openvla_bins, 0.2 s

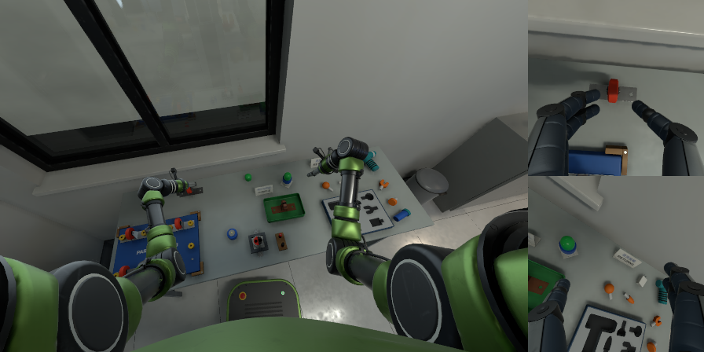R 257 -59 892, 3 -11 99, 66 -74 -10, 126, tips 0 -75 146, 12 74 147, -12 74 147. L -399 53 997, -11 6 99, 98 -18 12, 44, tips 0 31 145, 12 -30 147, -12 -30 146. Base. Camera 988, 0 -54 -84

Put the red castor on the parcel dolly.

128 128 128 128 128 128 255 128 128 128 128 128 128 128 128 128 125 134 144 128 128 128 89 128 128 128 128 128 128 128 128 128 128 128 128
